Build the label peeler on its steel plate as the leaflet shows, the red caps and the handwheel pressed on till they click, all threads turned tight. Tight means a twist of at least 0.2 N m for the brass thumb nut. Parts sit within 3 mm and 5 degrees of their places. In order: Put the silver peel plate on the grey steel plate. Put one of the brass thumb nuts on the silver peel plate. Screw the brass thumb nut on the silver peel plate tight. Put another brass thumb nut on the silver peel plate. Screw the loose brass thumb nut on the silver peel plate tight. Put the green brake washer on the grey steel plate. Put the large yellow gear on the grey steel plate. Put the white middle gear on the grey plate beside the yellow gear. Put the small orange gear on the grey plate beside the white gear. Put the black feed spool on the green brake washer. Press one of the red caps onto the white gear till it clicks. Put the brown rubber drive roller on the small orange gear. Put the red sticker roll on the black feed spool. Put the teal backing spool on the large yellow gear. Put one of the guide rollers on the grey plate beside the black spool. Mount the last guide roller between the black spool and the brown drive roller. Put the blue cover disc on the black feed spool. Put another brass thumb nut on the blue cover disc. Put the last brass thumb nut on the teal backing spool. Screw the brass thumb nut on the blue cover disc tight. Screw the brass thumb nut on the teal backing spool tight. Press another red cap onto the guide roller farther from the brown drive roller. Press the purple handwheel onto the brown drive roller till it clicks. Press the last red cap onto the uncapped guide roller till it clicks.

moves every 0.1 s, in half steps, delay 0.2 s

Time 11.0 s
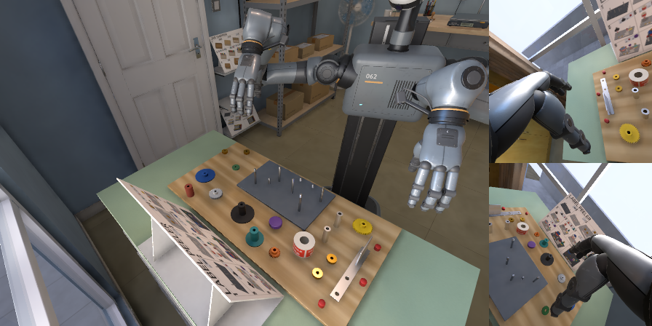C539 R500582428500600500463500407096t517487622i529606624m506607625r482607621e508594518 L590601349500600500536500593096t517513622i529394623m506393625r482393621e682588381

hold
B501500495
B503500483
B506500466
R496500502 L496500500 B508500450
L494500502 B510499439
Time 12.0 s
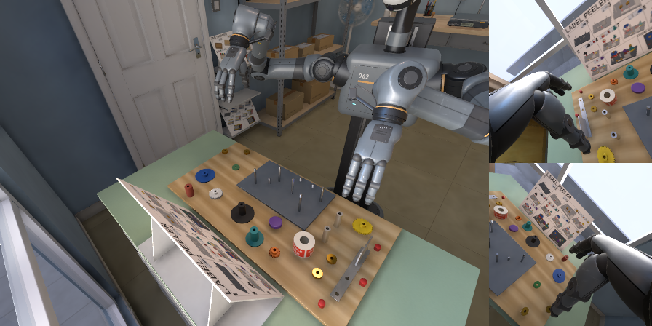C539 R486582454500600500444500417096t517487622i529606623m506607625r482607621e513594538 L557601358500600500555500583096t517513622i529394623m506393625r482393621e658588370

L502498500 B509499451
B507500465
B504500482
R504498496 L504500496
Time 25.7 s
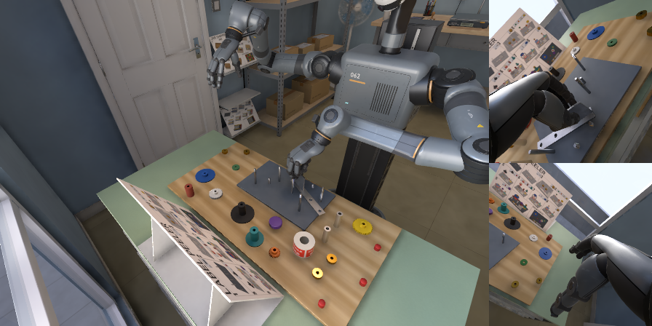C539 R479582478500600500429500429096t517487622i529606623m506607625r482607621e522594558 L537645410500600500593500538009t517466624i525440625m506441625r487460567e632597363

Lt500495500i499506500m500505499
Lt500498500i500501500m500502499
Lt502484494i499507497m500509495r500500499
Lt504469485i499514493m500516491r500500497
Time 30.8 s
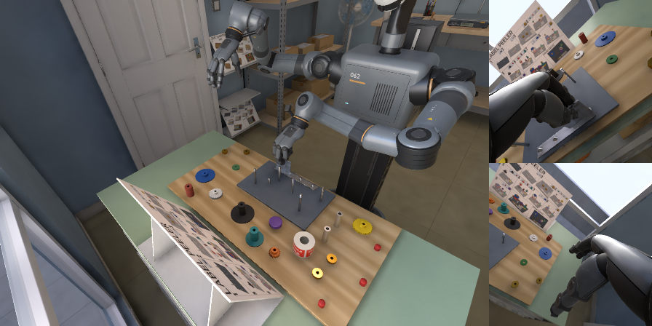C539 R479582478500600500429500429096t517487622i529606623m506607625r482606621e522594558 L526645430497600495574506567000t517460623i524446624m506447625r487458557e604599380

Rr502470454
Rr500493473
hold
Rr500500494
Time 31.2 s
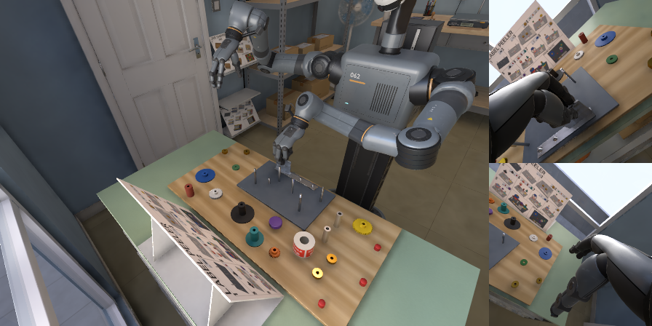C539 R479582478500600500429500429096t517487622i529606623m506607625r487541579e522594558 L526645430497600495574506567000t517460623i524446624m506447625r487458557e604599380

R502508498500496500500t500505502i499495501m500494500 Lt503479491i499511495m500511494
R506524496500488500500t500511502i499489501m500489500 L500502500500502500500t500499500i500501500m500501500
R508540492500482500500t500511502i499489501m500488500 Lt500501500i500499500m500499500
R509550489500476500500t500510500i499488500m500488500 Lt500501500i500498500m500498500
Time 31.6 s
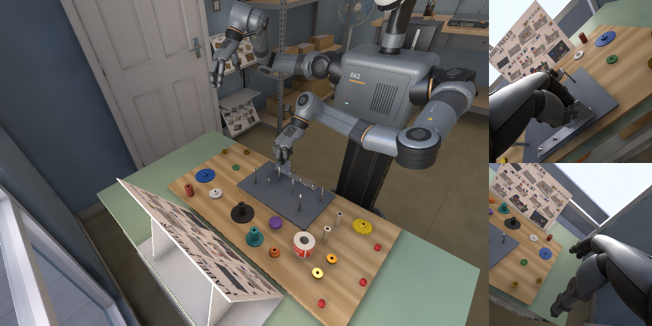C539 R480583478500600500430500428096t517488622i529605624m506606625r487540568e522595558 L526645430497600495574506567000t517460623i524446624m506447625r487458557e604599380

R511556489500474500500t500510500i499488500m500488500 Lt500501499m500498499
R511556489500474500500t500510500i499489500m500488500 Lt500502500i500498500m500498500
R511556489500474500500t500512500i499489500m500488500 L502486500t500507500i501493500m500492500r500501504
R511554487500474500500t500511500i499489500m500488500 L502462500500498500500t500507500m500493500r500502506
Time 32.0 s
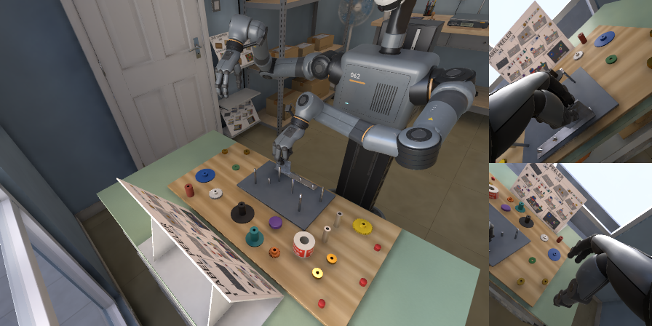C539 R482593476500600500443500418072t517501624i527589625m506591625r487540567e524603558 L525645430497600495575506566002t517463624i524443625m506444625r487458557e605599380

R511554489500474500500t500510500i500495500m500495500 L502446492t500505500r500502506
R511556489500474498500t500508500i500495500m500495500 L503446482500502498500t500507500i501492500m500493500r500501506e509472485
R511556489500476498500t500507499i500495499m500495499r500500499 L505458458500508498500t500511500i501488500m500489500r500500504e530472468
R509554487500476500500t500499500i500498500m500498500r500500499 L508474425500518500500i501490500m500489500
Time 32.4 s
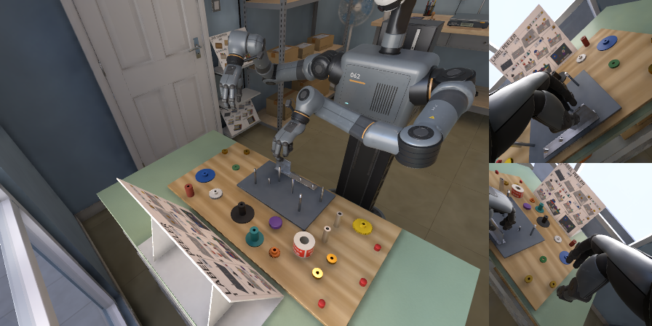C539 R484605474499600500460500408046t517514624i526576625m506577625r487540567e527611559 L526638430497600495574506567015t517469623i525437625m506438625r487460562e605596379

R511554487500474500500t500503500i500497500m500498500 L512490403502524500500t500507500
R511554487500474500500t500499500i500501500m500501500r500500501 L514498393502526498500r500500501
R511556489500474500500t500501500r500500501 L514500393502526498500
R511554489498474500500 L512500395502524498500e588486463
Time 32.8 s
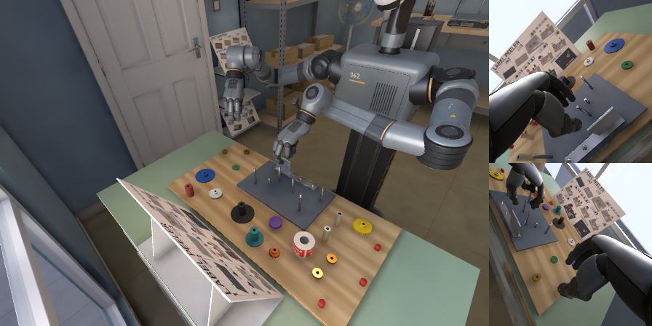C539 R486617471500600500479500402039t517518624i526574625m506574624r487540566e530616559 L527632416497600496582505557037t517479623i526426625m506426625r487460566e616592370

R511554489498474500500 L512500397502524498500
R511554489500474500500 L512502395500524500500
R509554489500476500500 L512500393500524500500
R509554489500476500500 L514502393502524498500
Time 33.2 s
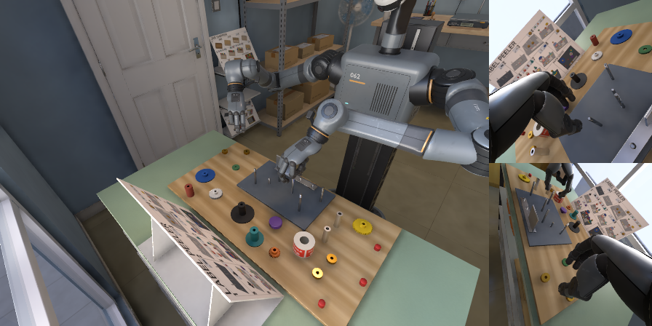C539 R488629469500600499498499400039t517519624i526574624m506574624r487540567e532620558 L530632393499600497591502541038t517480624i526426625m506425625r487460567e634590362

R511556489500474500500 L514500395502524498500
R511556489500474500500 L514502395502524498500e534480496
R509548489500476500500 L512500395500526500500
R508538492500482500500 L512500395500526500500
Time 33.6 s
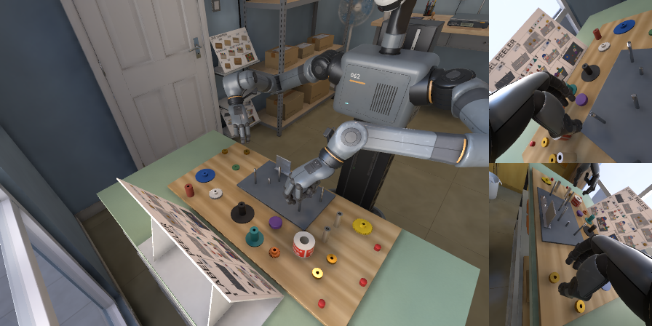C539 R490641466500600500518500402039t517519624i526574624m506574624r487540567e533623556 L533633370499600499597501523038t517480624i526426625m506425625r487460567e646588359

R506524496500488500500 L512500395502524498500
R502510500 L512500395502524498500
R500502500 L512508405500524498500
L509522419500522500500
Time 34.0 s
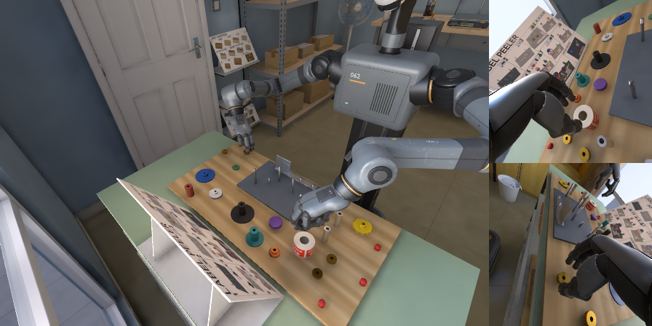C539 R492650465501600500531500405039t517519624i526574624m506574624r487540567e533625555 L536633347500600500600500505038t517480624i526426625m506425625r487460567e648585359

L507546442500516500500
L504572470
L503574488
L502556496
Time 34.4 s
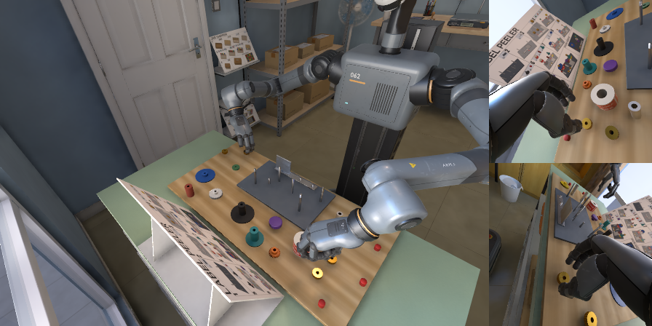C539 R492650465501600500532499405039t517519624i526574624m506574624r487540567e533625555 L538638329500600501599500489038t517480624i526426625m506425625r487460567e642589360

L500532500
hold
hold
hold
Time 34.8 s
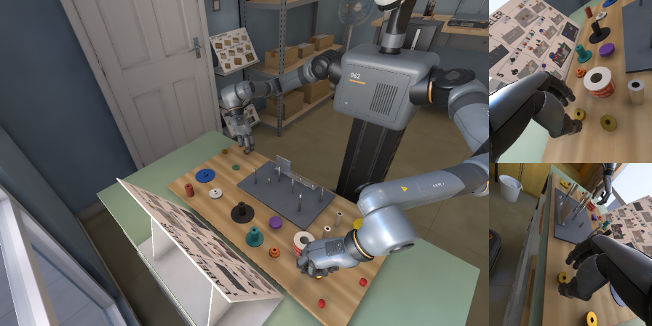C539 R492650465501600500532499405039t517519624i526574624m506574624r487540567e533625555 L538650328500600501599500489038t517480624i526426625m506425625r487460567e641595361

hold
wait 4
R498516500500500502500
R496532502t500503500i500498500m500498500
R498534502t500508500i499493500m500492500 L502500500
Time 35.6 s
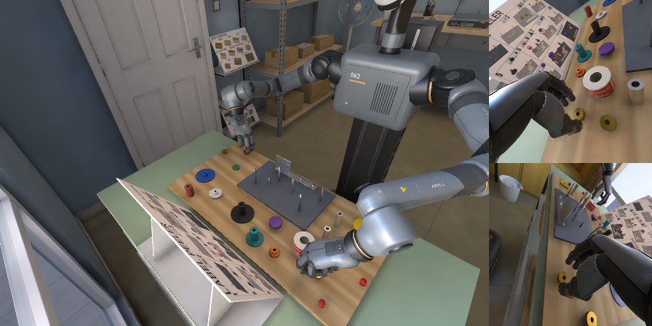C539 R492650465501600500532499405039t517519624i526574624m506574624r487540567e533625555 L538651328500600501599500489038t517480624i526426625m506425625r487460567e641595361

R500526500t500512500i499489500m500489500
R500516500t500503499i500499500m500499500
Rt501517496i499493499m500494498r500500498
Rt503532488i499486495m500487494r500500497
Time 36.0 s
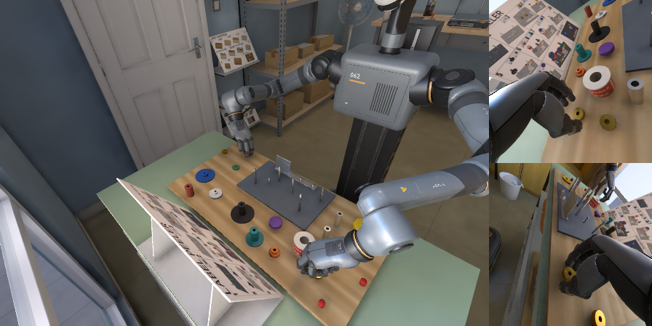C539 R491656465500600500532500405027t517525624i525568624m506568624r487540567e534626555 L538651328500600501599500489038t517480624i526426625m506425625r487460567e641595361

Rt505542481i498479493m500480492
Rt505535483r500500497
Rt505535483i498480493r500500497
Rt505534484m500481492
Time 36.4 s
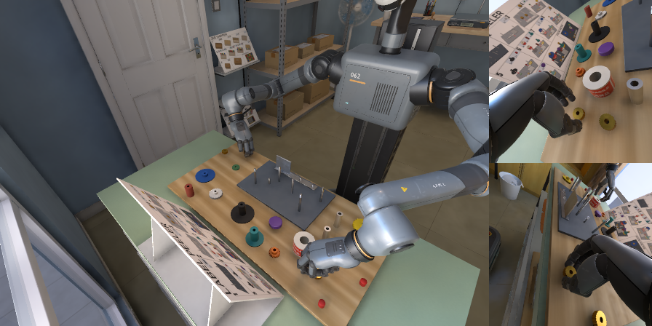C539 R492656465500600500532500405017t517532622i525566624m506566623r487540564e534626555 L538651328500600501599500489038t517480624i526426625m506425625r487460567e641595361

R500500502t504528488i499483495m500484494r500500497
R500480502t504525490i499485496m500486495r500500497
R498452500t504522492i499487496m500487495
R500422498t504519493i499489496m500489495r500501497 L500498500
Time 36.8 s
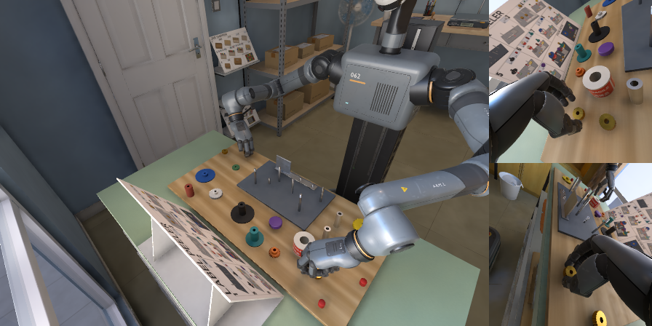C539 R492656465500600499532499405017t516532622i525565624m506566624r487540561e534627555 L538651328500600501599500489038t517480624i526426625m506425625r487460567e641595361

R506410496t503518494i499489497m500489496
R511428489502496500500i499490497m500490496
R519456481502490500500t503521493i499489497m500490496r500501499
R532474468500480500500t503522492i499488496m500489495
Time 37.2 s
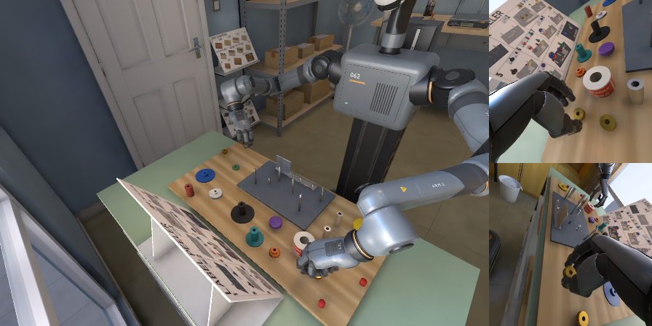C539 R492642464499600500532500405018t517531623i525566624m506565624r487541558e530623554 L538650328500600501599500489038t517480624i526426625m506425625r487460567e641595361

R547484455500470498500t503523491r500501499
R555494447500464498500i499487496m500488495
R559498442500464500500t503525490
R561498440498464500500i499486496
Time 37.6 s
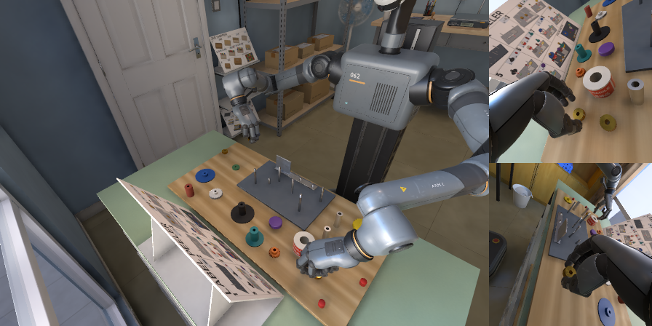C539 R499635458500600500545501411018t517531623i525565624m506565624r487542557e525620549 L538650328500600501599500489038t517480624i526426625m506425625r487460567e641595361

R561498440498464500500
R561498442500464500500
R561498442500464498500
R561500442500464498500t503524491i499487496
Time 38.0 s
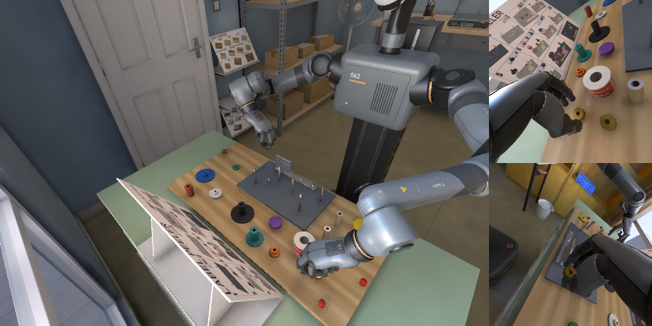C539 R512635445499600500568501426017t517532623i525565624m506565624r486542556e518620538 L538651328500600501599500489038t517480624i526426625m506425625r487460567e641595361

R561500442498464500500
R561498442498464500500t503523492
R559498442500464500500
R557502445500464500500t503522492i499488496m500489496
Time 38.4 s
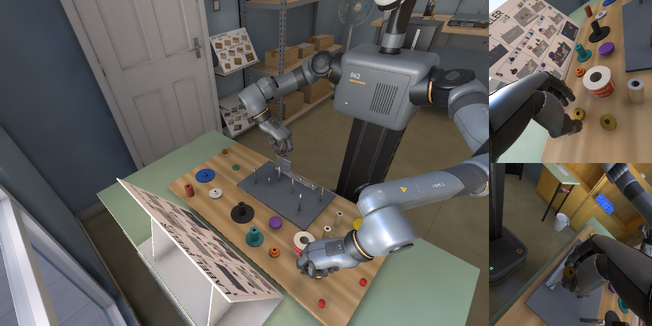C539 R525635432500600500585501448017t517531623i525565624m506565624r486542556e514621522 L538651328500600501599500489038t517480624i526426625m506425625r487460567e641595361

R551506449498466500500
R538514462498474500500
R527524476500484498500t503521493
R515542487
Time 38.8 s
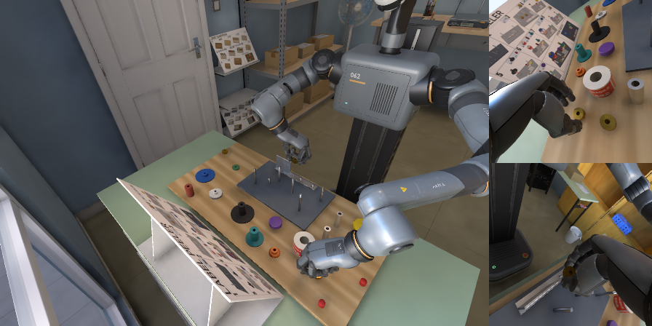C539 R537635420500600500596501472018t517531623i525565624m506565624r486542556e513621504 L538651328500600501599500489038t517480624i526426625m506425625r487460567e641595361

R508554494498498500500
R504550498
R502538500t503522492i499490497m500490496
R500520500
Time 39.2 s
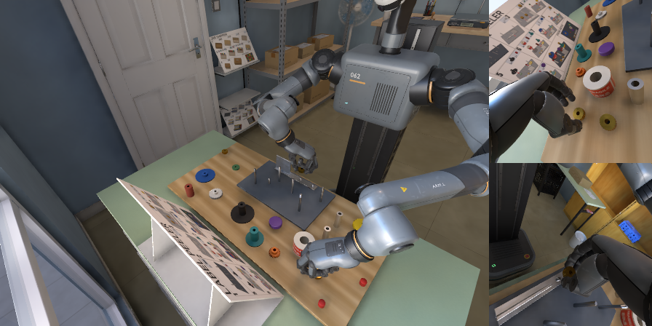C539 R541644416500600500598500480018t517531623i525565624m506565624r486542556e515624501 L538651328500600501599500489038t517480624i526426625m506425625r487460567e641595361

hold
Ri499489497
hold
hold
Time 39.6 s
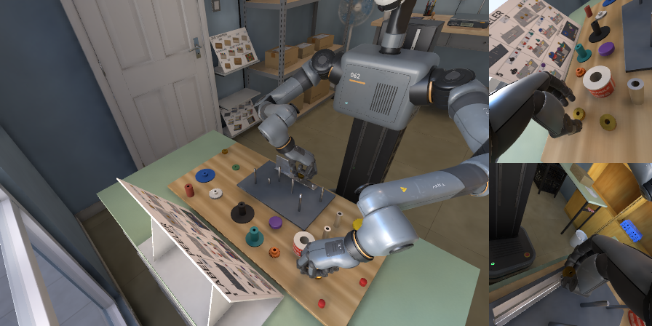C539 R541649416500600500598500480018t517531623i525565624m506565624r486542556e516626502 L538651328500600501599500489038t517480624i526426625m506425625r487460567e641595361

R500504500
R500510500498500498500
R502514500
R502514500
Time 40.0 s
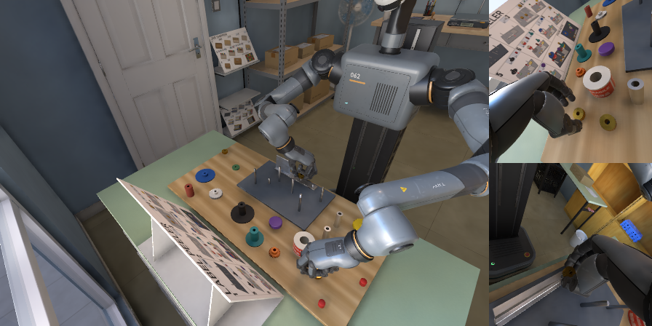C539 R541649416500600500598500480018t517531623i525565624m506565624r486542556e516626502 L538651328500600501599500489038t517480624i526426625m506425625r487460567e641595361

R502510500
hold
L502500498
hold
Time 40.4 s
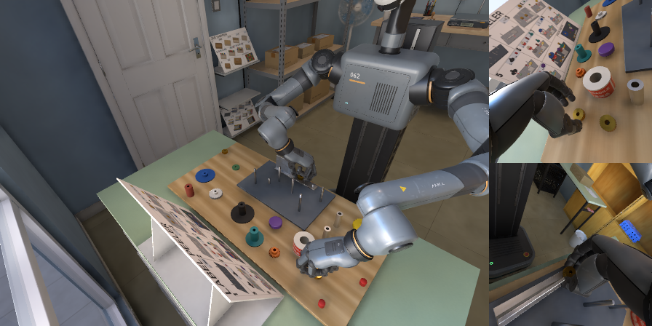C539 R540651416501600499598499480018t517531623i525565624m506564624r486542556e517627503 L538650328500600501599500489038t517480624i526426625m506425625r487460567e641595361

Rt502517494i499492497m500493497
R504504498502502500500t501506498i500497499m500497499
R504502498502502502500t500499500i500501500m500501500
R502502500502502502500i500502500m500502500
